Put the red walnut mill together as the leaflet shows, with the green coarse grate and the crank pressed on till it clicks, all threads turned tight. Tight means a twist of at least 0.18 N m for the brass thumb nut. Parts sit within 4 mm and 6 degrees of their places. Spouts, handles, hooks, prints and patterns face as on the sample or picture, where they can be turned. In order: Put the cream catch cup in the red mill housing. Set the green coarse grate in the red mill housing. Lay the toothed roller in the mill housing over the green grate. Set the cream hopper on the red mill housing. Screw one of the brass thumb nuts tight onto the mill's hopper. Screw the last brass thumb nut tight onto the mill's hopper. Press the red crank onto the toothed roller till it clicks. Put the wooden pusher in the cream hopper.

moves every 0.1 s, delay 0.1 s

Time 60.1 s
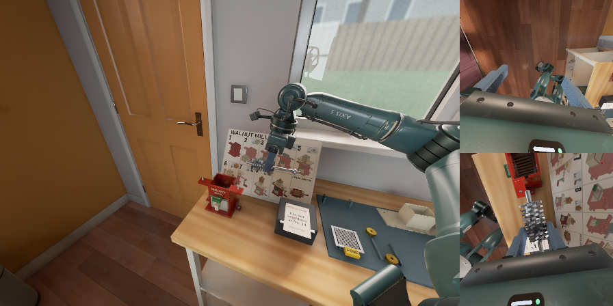C528 R527568353485599506537500593041e598531313 L368521240500600500563500578110e395494176 E479529

R446523519500501501500
R453525520
R463523518
R476516513
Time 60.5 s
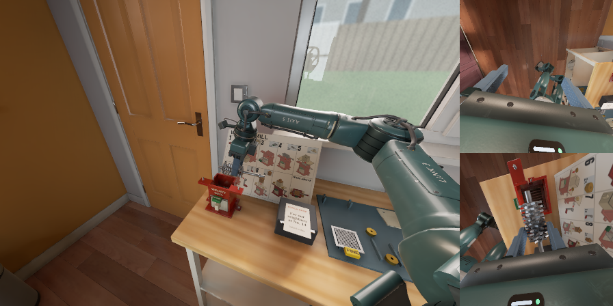C529 R504577361485599506538500593041e578532324 L368521240500600500563500578110e395494176 E479529

R487510509
R495504505
hold
hold
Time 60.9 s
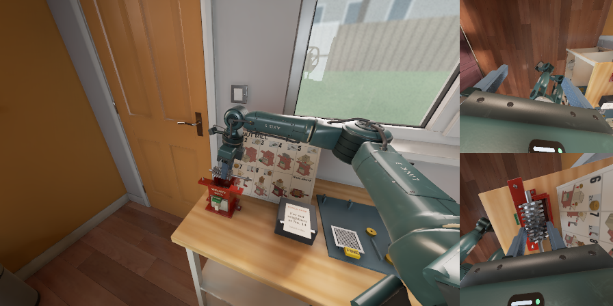C529 R496583365485599506538500593041e571534326 L368521240500600500563500578110e395494176 E479529

hold
hold
R500502500
R500507499
R501509499
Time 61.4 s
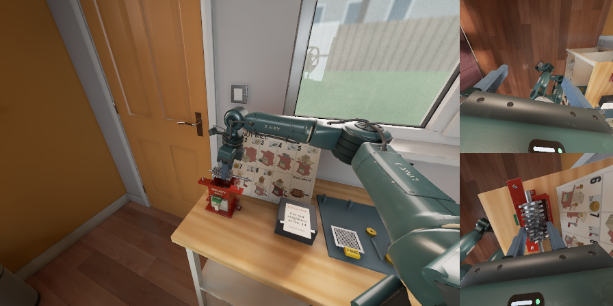C528 R496584365485599506538500593041e571534326 L368521240500600500563500578110e395494176 E479529

R501508499
R500506499
R500504500
R500501500500500501500
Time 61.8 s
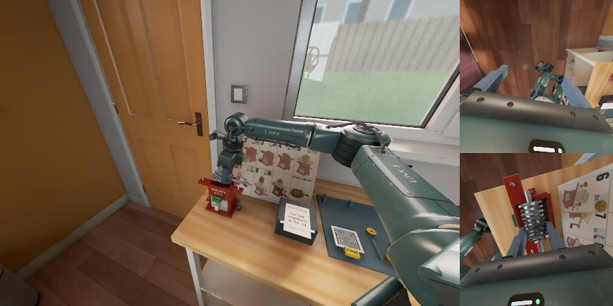C529 R497588365485599506538500593041e571536326 L368521240500600500563500578110e395494176 E479529

hold
hold
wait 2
R500505500
R500513500
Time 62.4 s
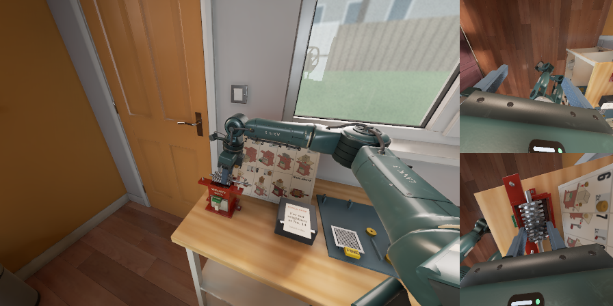C529 R497589365484599506538500593041e572537326 L368521240500600500563500578110e395494176 E479529

R500519499
R500518499
R500512500
R500506500
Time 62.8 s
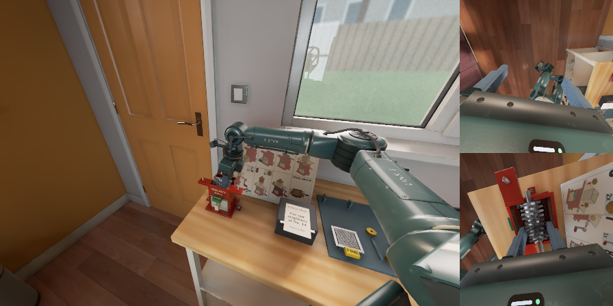C529 R496595365484599506538500593041e572540327 L368521240500600500563500578110e395494176 E479529

R500501500
hold
hold
R500498500
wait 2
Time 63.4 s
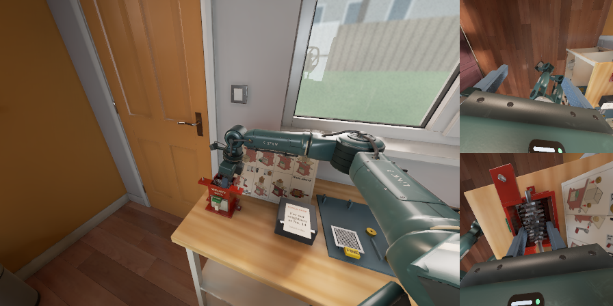C528 R497598365484599506538500593041e572541327 L368521240500600500563500578110e395494176 E479529

hold
R500500500500500500510
R500500500500500500505
hold
hold
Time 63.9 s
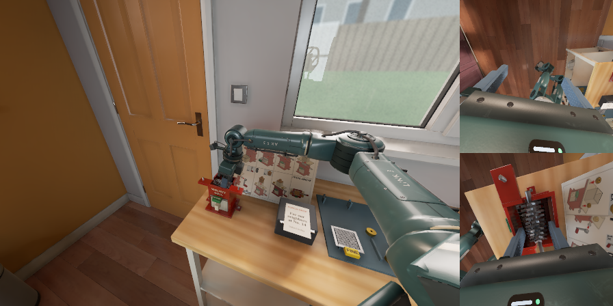C528 R496598365484599506538500593048e571541327 L368521240500600500563500578110e395494176 E479529

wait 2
R500499500
R500495500
R501488499
R504478499500502500500
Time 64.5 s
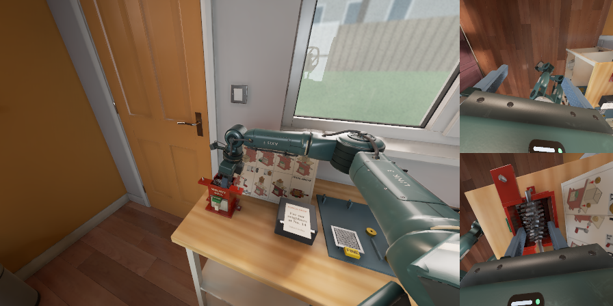C528 R497598365484599506538500593046e571541327 L368521240500600500563500578110e395494176 E479529

R511471499499506499500
R523470497497513498500
R536474495496519497500
R550482494495526495500
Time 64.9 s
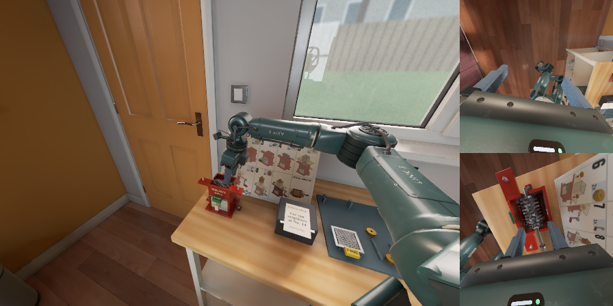C528 R502586364486599506547501588046e575536325 L368521240500600500563500578110e395494176 E479529

R558490492495530494500
R562496491496531494500
R563498492496532494521
R565500492497533493500e535501476
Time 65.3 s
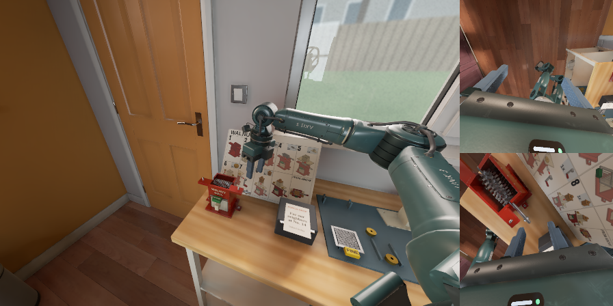C528 R525581361495600503579502561046e590534318 L368521240500600500563500578110e395494176 E479529

R563502491498532493500e532501475
R563503491499531493500e530504474
R563504492499531493500e528507473
R563505492500532492500e525507473
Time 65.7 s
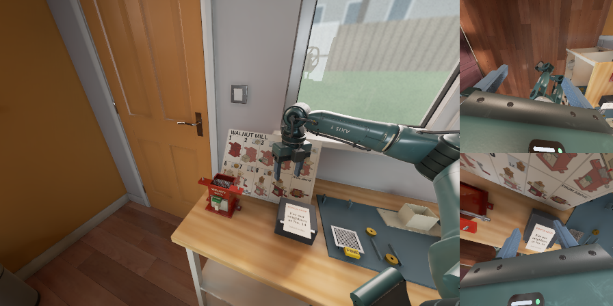C528 R553581357506600499598495517067e605535307 L368521240500600500563500578110e395494176 E479529

R562505491501531492500
R563505491503531492500
R563505492504531491500
R563506492504532491500
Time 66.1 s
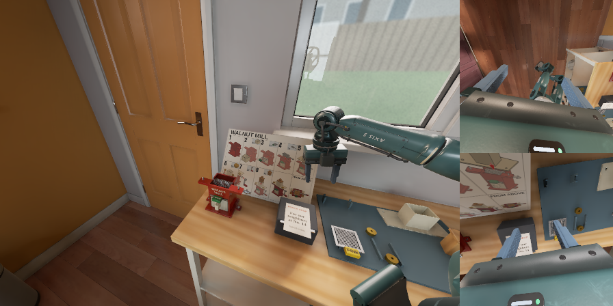C528 R577583354514599496596485475067e616539295 L368520240500600500563500578110e395494176 E479529

R563507492504532491500
R563507491505531490500
R563507491507531490500
R563508492508530490500
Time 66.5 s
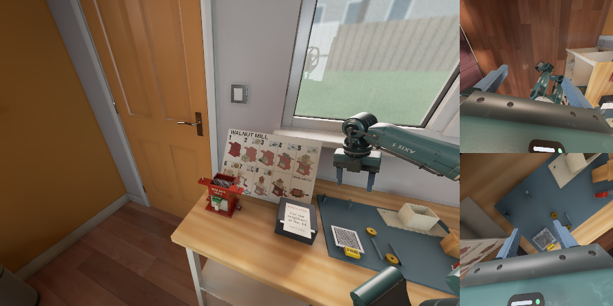C528 R609586349526596492566476429067e621543284 L368520240500600500563500578110e395494176 E479529

R562509492508530490500
R563509492509530489500
R563510491509529489500
R562511492510528489500
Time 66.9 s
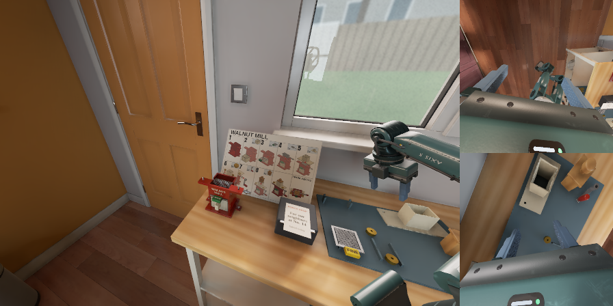C528 R636590345536593489523479405067e624545277 L368520240500600500563500578110e395494176 E479529

R558511493511526489500
R550510494510523490500
R539509495508518492500
R526506497505512495500
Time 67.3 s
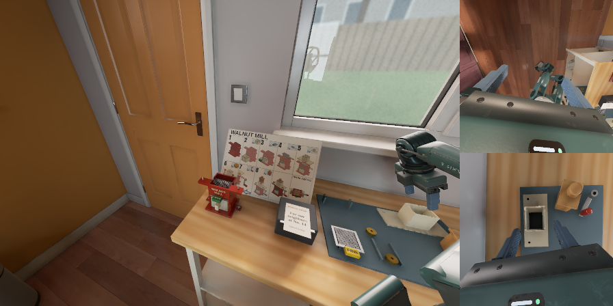C528 R661595341545588485481493402067e625545275 L368520240500600500563500578110e395494176 E479529

R514503500503506497500
R505501501
hold
hold
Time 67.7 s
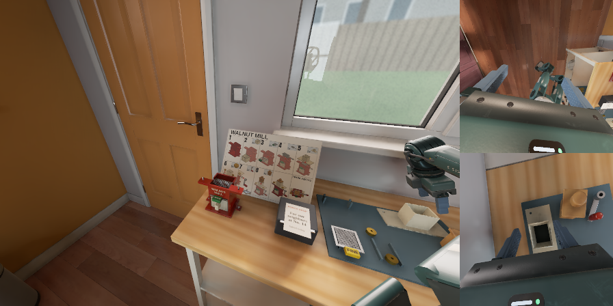C528 R669597340548587484469500405067e625544276 L368520240500600500563500578110e395494176 E479529

R499504500500500500500
R498509499500501500500
R497515499
R496520500501501501500
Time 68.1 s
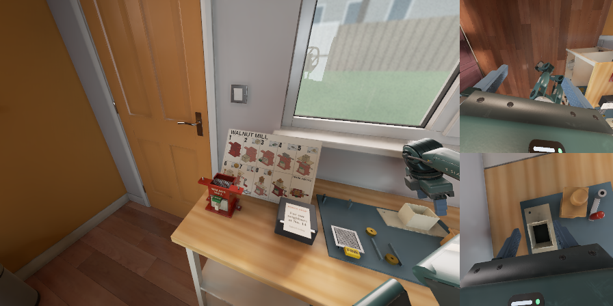C528 R668599340548586484468500405067e625544276 L368520240500600500563500578110e395494176 E479529

R497523500
R498524499500501500500
R499520499
R500514500
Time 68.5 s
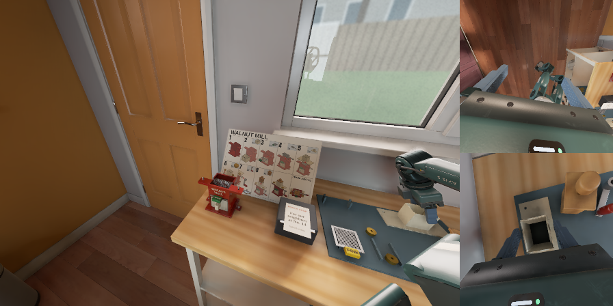C528 R667608340547587484467500406067e624545277 L368520240500600500563500578110e395494176 E479529

R500509500
R500505500
R500502500
hold
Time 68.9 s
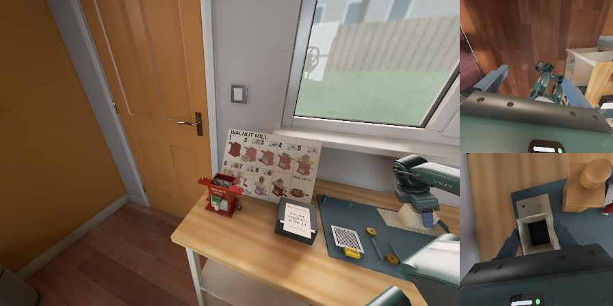C528 R667612340547587484467500406067e624545279 L368520240500600500563500578110e395494176 E479529

hold
R500500500500500500479
hold
hold
hold
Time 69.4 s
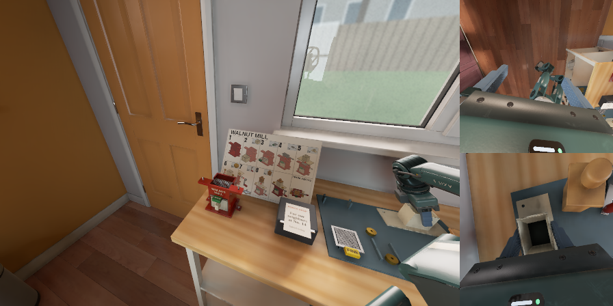C528 R667613340547587484467500406052e624545279 L368520240500600500563500578110e395494176 E479529

hold
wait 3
R499496500
R497491501500498501500
R489484503500495502500
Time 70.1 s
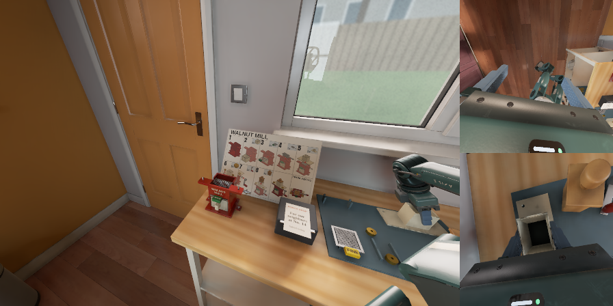C528 R667611340547587484467500405051e624545278 L368520240500600500563500578110e395494176 E479529

R479479505500490503500
R463477506500483506500
R451479506500477508500
R442479506500471508500e504504480
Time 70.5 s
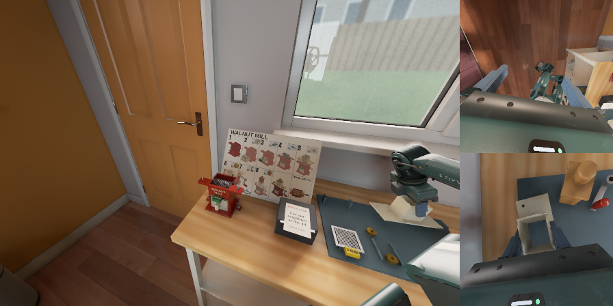C528 R658604342544589491483499402051e626544273 L368520240500600500563500578110e395494176 E479529

R437480504499468508500e504504483
R435480502499467507500e502504488
R435481500499465506500e502502490
R435481500499464505500e501502495
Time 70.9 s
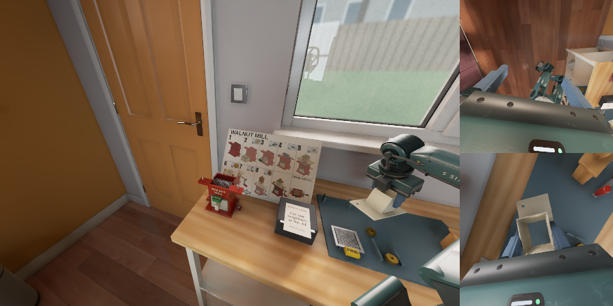C528 R631595344534594509529499404051e627546265 L368520240500600500563500578110e395494176 E479529

R435482499499463504500e500502500
R434482500500462504500e498500508
R433483501500461503500e498498512
R432483503500461502500e496497521
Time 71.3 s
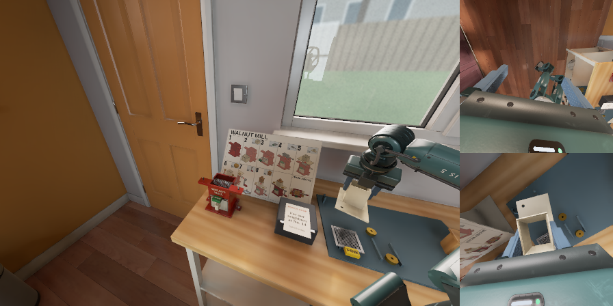C528 R600586344517595525579502439051e627546265 L368520240500600500563500578110e395494176 E479529

R432484505501461501500
R433485506502462500500
R432486508503462500500
R433487510503463501500
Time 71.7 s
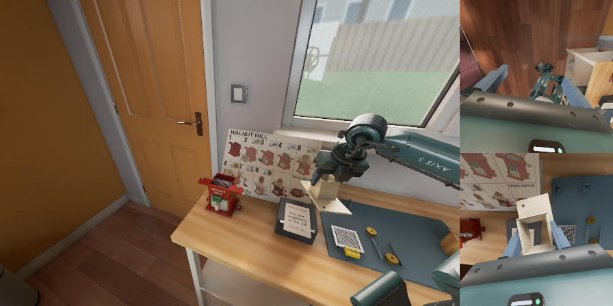C528 R571579346499595532600503493051e625544276 L368520240500600500563500578110e395494176 E479529

R432488512503464501500
R433489513504466501500
R434490514505467501500e473488540
R434492514505468502500e471489538
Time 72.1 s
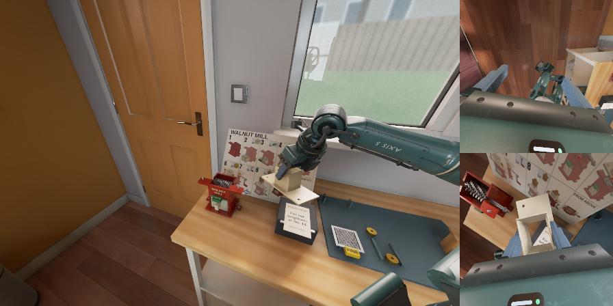C528 R542574351481593532589503545051e616540293 L368520240500600500563500578110e395494176 E479529

R434494513505470503500e468491536
R433498512505472503500e465495535
R436500512504474504500e463497532
R443503510503478504500e464499527
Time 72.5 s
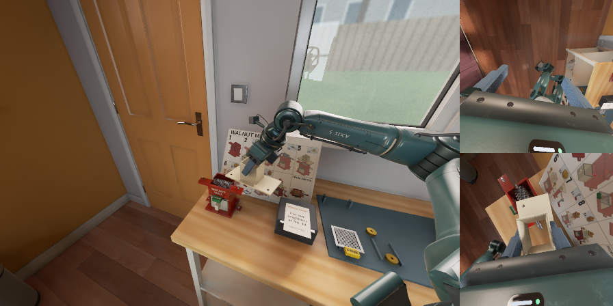C528 R513572357464590527561501579051e602536310 L368521240500600500563500578110e395494176 E479529

R453504508503483504500
R468504506502489503500
R481502504501494502500
R492501502
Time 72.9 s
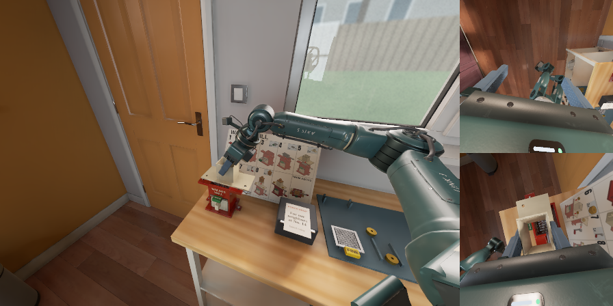C528 R495574360455587520541500591051e589536319 L368520240500600500563500578110e395494176 E479529

hold
R501500500500500500500
hold
hold
R498502506
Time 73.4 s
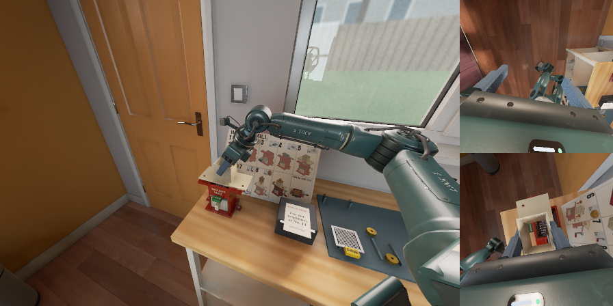C528 R494574360454587520539500592051e587537320 L368520240500600500563500578110e395494176 E479529

R496505512500500501500
R494508515
R494509516
R496510511500499500500
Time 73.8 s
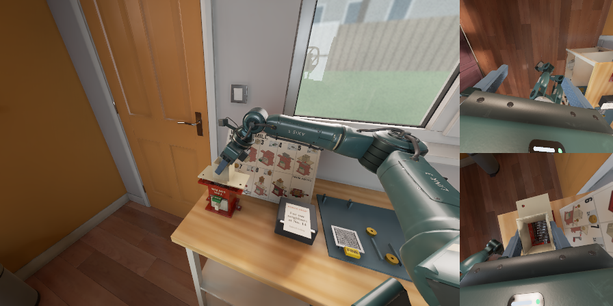C528 R492577365453586519539501592051e585538321 L368520240500600500563500578110e395494176 E479529

R498509504
R499507500
R500505500
hold
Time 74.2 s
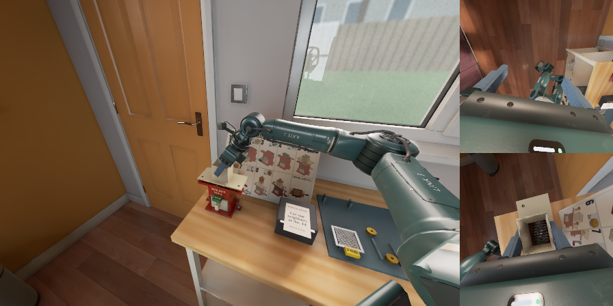C528 R491580367453586519539501592051e583540323 L368520240500600500563500578110e395494176 E479529

hold
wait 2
R500502500
R500505499
R500506499
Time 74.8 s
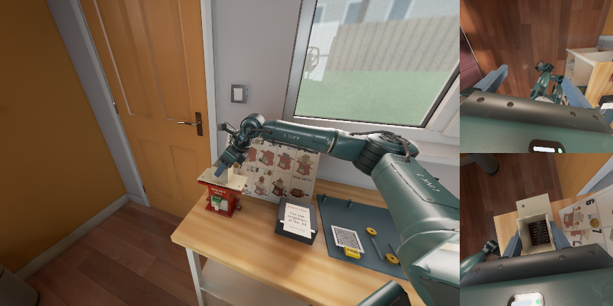C528 R491581368453586519539501592051e583540323 L368520240500600500563500578110e395494176 E479529

R500504500
R500502500
hold
hold
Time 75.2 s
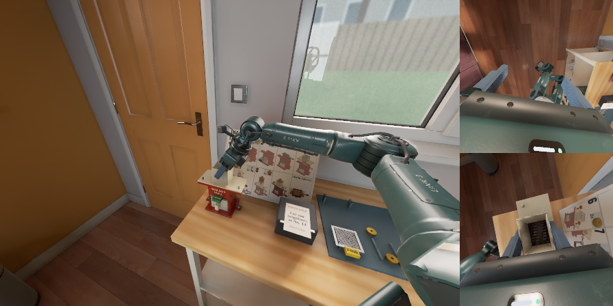C528 R491583367453586519539501592051e583541323 L368520240500600500563500578110e395494176 E479529

R500501500500500500516
hold
hold
hold
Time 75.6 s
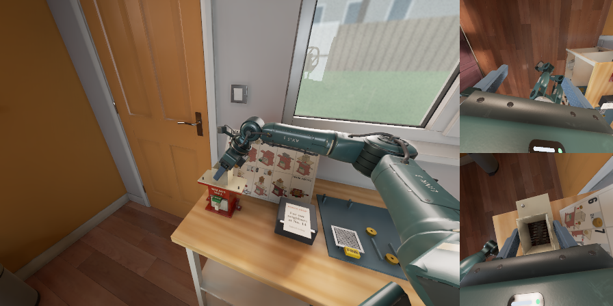C528 R491583367453586519539501592067e583541323 L368520240500600500563500578110e395494176 E479529

R500497500
R500493500
R502484500
R505475499500499499500
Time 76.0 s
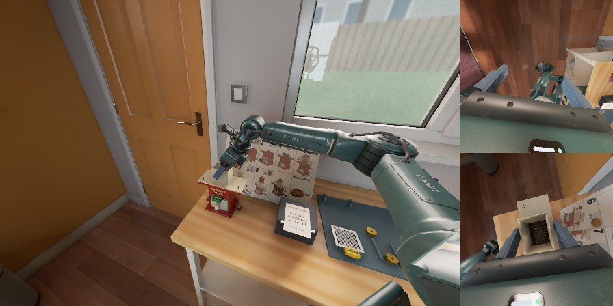C528 R491581367453586519539501592067e583541323 L368520240500600500563500578110e395494176 E479529

R514471497501496498500
R526476493503492496500
R539485489505488493500
R551497485505484491500e534497479
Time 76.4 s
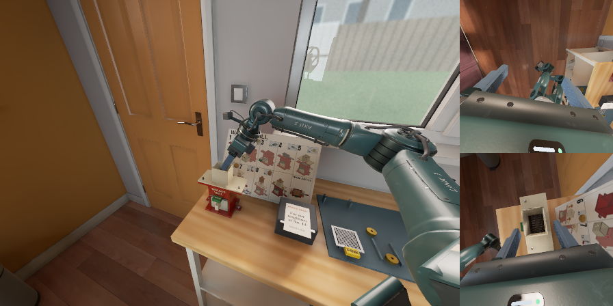C528 R497571366455587518533498594067e587537320 L368520240500600500563500578110e395494176 E479529

R558507483505481490475e538502474
R562514482506480489500e540506469
R561517482505480490500
R561519483504480490500
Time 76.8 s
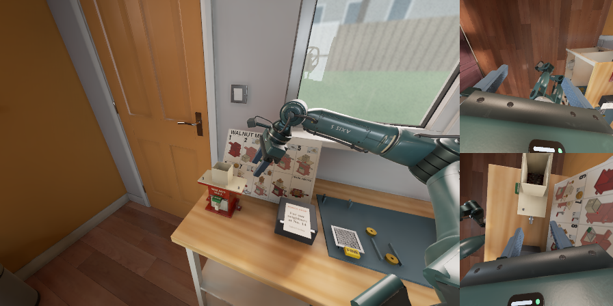C528 R521573359463592515506486599055e603538309 L368520240500600500563500578110e395494176 E479529

R561520483504480490500
R560520483503479490500
R560520483503479490500
R560521483502479490500
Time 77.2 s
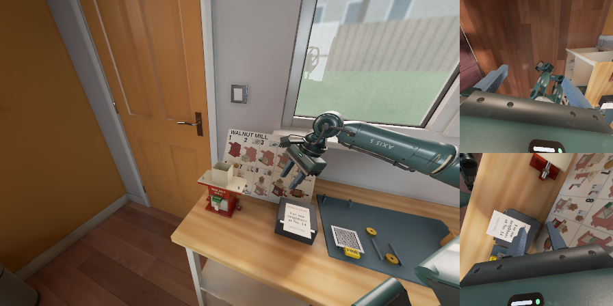C528 R551582350473596510469481593042e616541293 L368521240500600500563500578110e395494176 E479529

R560521482501479491500
R561521482501479491500
R559520483501479491500e512504465
R560521483500478491500e509505467 Le501501501
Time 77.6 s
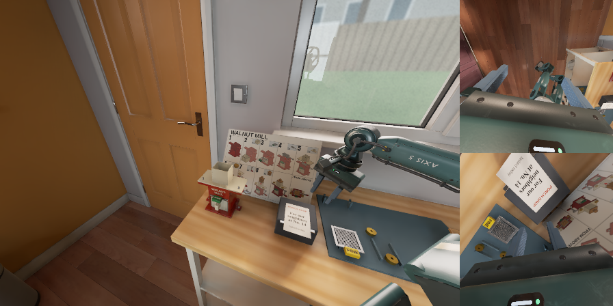C528 R577591342483598506440485578042e624543277 L368520240500600500563500578110e395494176 E479529

R559521484500478492500e506502469
R560521483499478492500e504499471
R556520484499480492500e502499476
R550517486499482493500e502499481
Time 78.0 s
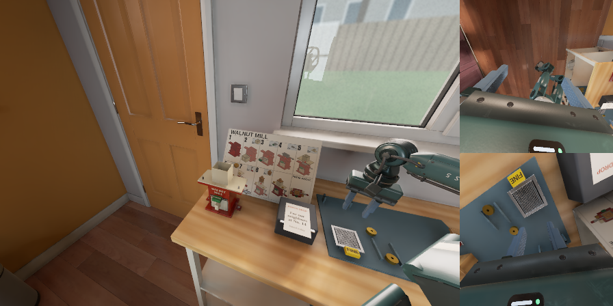C528 R603601335493600502417493555042e628544263 L368520240500600500563500578110e395494176 E479529

R538512489498486495500e502499487
R525507493499490497500e502499492
R513504496500495498500e501500496
R505501499e500500499
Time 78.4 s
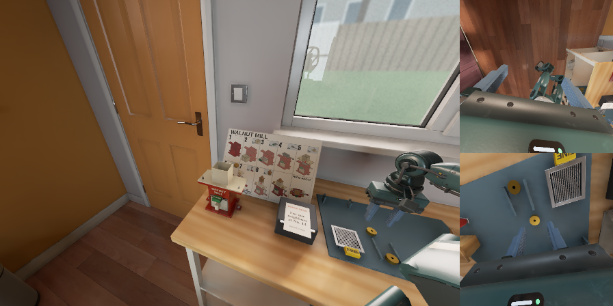C528 R618605330499600500408499539042e628543256 L368520240500600500563500578110e395494176 E479529

R501500500e500500501
Re500500501
hold
R499502500
R499507500
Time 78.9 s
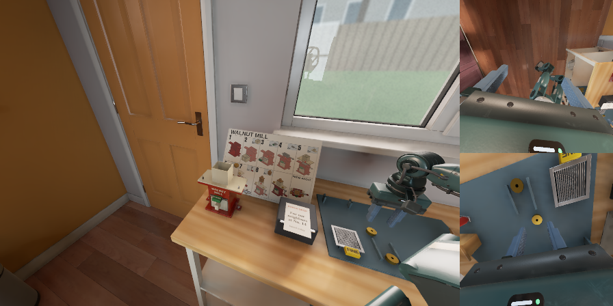C528 R619605330500600500408500538042e628543256 L368520240500600500563500578110e395494176 E479529

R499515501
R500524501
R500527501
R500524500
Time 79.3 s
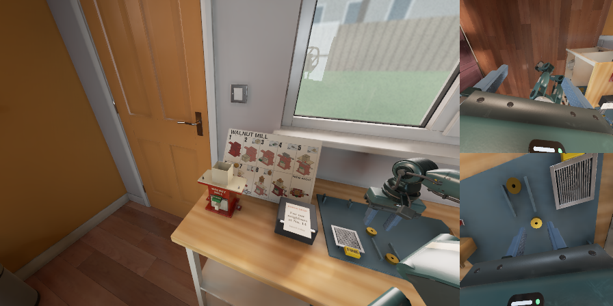C528 R618612330500600500408500538042e628543257 L368520240500600500563500578110e395494176 E479529

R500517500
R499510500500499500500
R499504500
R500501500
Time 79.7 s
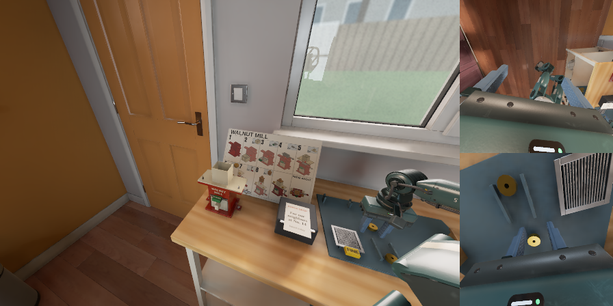C528 R618619330500600500408500538042e628543259 L368520240500600500563500578110e395494176 E479529

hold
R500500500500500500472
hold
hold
